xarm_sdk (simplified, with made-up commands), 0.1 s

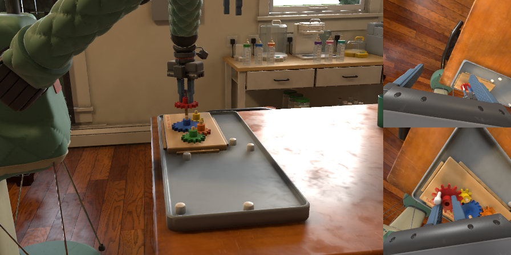R 553 -112 108, 0 0 -100, 68 -73 0, 22. L 786 89 367, 0 0 -100, 0 -100 0, 110. Camera 253 -1308 420, 24 92 -32, 96 -26 -3
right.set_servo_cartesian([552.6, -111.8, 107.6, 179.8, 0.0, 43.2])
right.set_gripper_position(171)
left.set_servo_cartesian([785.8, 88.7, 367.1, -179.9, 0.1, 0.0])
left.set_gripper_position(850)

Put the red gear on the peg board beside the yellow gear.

right.set_servo_cartesian([552.5, -111.8, 98.3, 179.9, 0.1, 43.2])
right.set_gripper_position(2)
left.set_servo_cartesian([785.9, 88.6, 367.0, -179.8, 0.1, 0.0])
